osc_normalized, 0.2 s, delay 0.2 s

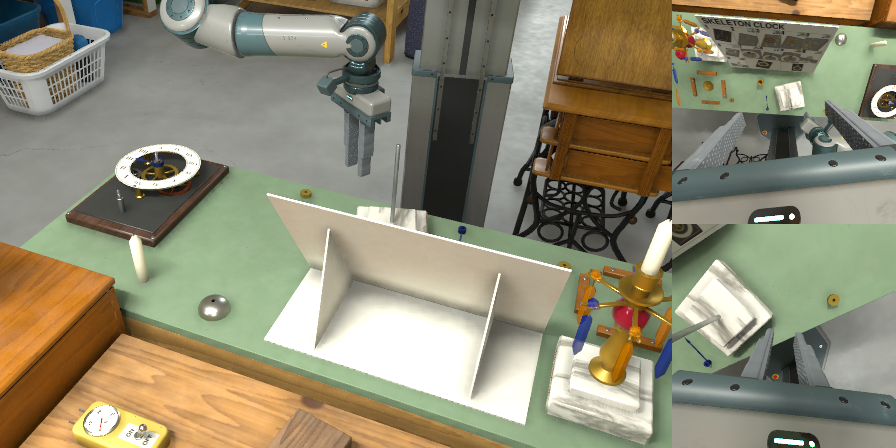R 314 -196 110, 0 0 -100, -73 -68 0, 32. L 513 -98 534, 0 0 -100, 0 -100 0, 128. Base. Camera 1381 -69 788, -78 -12 -61, -17 99 1

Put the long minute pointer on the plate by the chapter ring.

[0.036, 0.275, -0.050, -0.002, 0.001, 0.223, 0.49, 0.000, 0.000, 0.000, 0.000, 0.000, 0.000, -1.00, 0.000, 0.000, 0.000]
